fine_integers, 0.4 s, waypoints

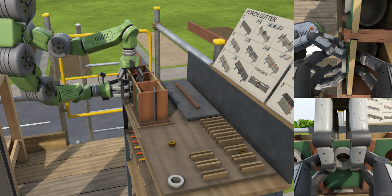R 533 2 125, 98 -22 0, -22 -98 0, 29, tips 19 -22 146, 18 23 146, -18 24 146, -18 -23 146. L 539 1 135, 0 0 -100, 98 -21 0, 46, tips 18 31 146, 18 -31 147, -18 -31 147, -18 31 146. Base. Camera 43 -1216 685, 39 82 -43, 90 -44 -2
53290,201,12501,21021,-2321,21105,2881,1892,-2216,14597,1842,2266,14602,-1842,2368,14581,-1842,-2316,14578,53922,97,13510,24448,19728,25,4600,1804,3087,14640,1842,-3113,14680,-1842,-3118,14682,-1842,3090,14641,0,0,0

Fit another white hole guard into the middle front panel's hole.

53220,186,12452,21016,-2329,21123,2956,1888,-2322,14597,1842,2290,14617,-1842,2391,14587,-1842,-2338,14590,54101,9,13510,24496,19633,8,3198,1804,2345,14639,1842,-2323,14679,-1842,-2329,14681,-1842,2338,14641,-28,13,1
